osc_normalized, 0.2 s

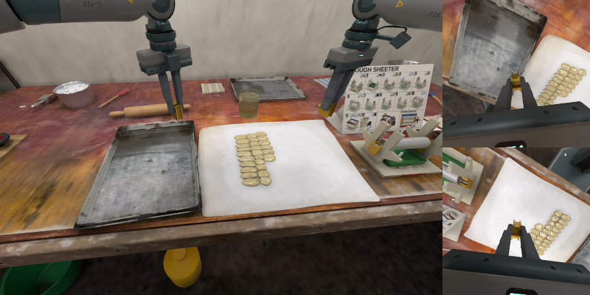R 646 -345 242, 0 -1 -100, -41 91 -1, 21. L 628 145 242, 0 -1 -100, 66 -75 1, 21. Base. Head 0 42. Camera 136 3 516, 74 0 -67, 0 -100 0

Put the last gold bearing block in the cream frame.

[0.005, 0.008, -0.001, -0.004, -0.001, 0.000, 1.00, 0.005, 0.008, -0.004, -0.005, -0.002, 0.000, 1.00, 0.135, -0.090, -0.094, 0.000, 0.000]
